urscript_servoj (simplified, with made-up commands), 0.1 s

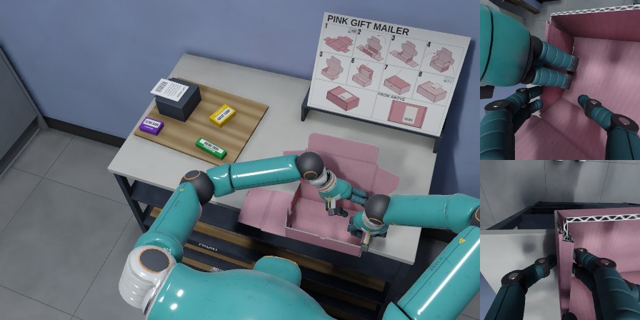R joints 111 55 -122 115 -102 40 173, 447 -153 879, 24 9 -97, -7 99 8, 6, tips 0 -12 144, 12 11 146, -12 11 146. L joints 71 25 -55 88 73 -66 -11, 479 -113 924, 11 -56 -82, -15 81 -57, 53, tips 0 36 145, 12 -34 147, -12 -34 147. Torso joints 485. Base. Camera -259 -159 2129, 53 28 -80, 37 -93 -8
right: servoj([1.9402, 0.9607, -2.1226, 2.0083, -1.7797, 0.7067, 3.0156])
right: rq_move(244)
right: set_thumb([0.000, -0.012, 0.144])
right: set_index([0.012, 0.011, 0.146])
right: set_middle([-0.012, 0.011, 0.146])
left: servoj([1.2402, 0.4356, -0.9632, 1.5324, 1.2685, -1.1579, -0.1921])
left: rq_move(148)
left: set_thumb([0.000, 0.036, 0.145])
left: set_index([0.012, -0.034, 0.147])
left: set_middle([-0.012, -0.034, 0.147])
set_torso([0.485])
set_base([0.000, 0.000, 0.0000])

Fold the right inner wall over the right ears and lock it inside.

right: servoj([1.9394, 0.9601, -2.1228, 2.0066, -1.7780, 0.7053, 3.0137])
right: rq_move(255)
right: set_thumb([0.000, -0.006, 0.143])
right: set_index([0.012, 0.007, 0.145])
right: set_middle([-0.012, 0.007, 0.144])
left: servoj([1.2293, 0.4339, -0.9684, 1.5274, 1.2625, -1.1487, -0.1989])
left: set_thumb([0.000, 0.036, 0.146])
left: set_index([0.012, -0.034, 0.146])
left: set_middle([-0.012, -0.034, 0.146])
set_base([0.000, 0.000, -0.0002])
